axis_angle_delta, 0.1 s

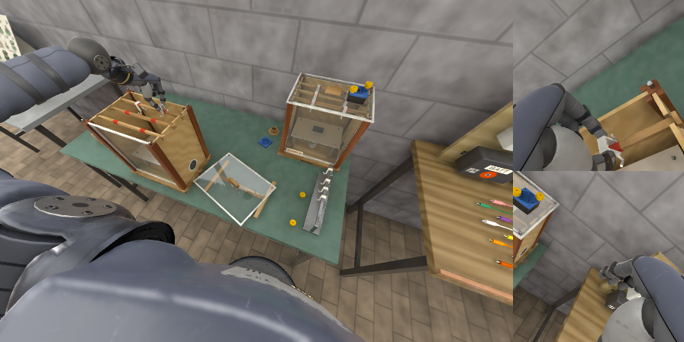R 496 -355 1274, 0 0 -100, 100 0 0, 96, tips 15 -12 123, 21 106 124, 4 106 125, -13 107 122, -28 104 102. L 494 535 1043, 1 2 -100, -100 -9 -1, 7, tips 16 -29 124, 16 -57 126, 7 -45 63, -10 -43 56, -22 -42 51. Base. Head 21 56. Camera 116 25 1418, 52 20 -83, 36 -93 0

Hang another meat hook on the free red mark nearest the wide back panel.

right position: 0.0 0.0 0.0; thumb: 0.0 0.0 0.0
left position: 0.0 0.0 -0.6; gripper: 0.0; thumb: 0.1 -1.1 -0.3; index: 0.2 1.2 -0.4; middle: 0.0 0.0 0.0; ring: 0.0 0.0 0.0; little: 0.1 0.1 0.1
base: 0.0 0.0 0.0
head: -0.1 0.0
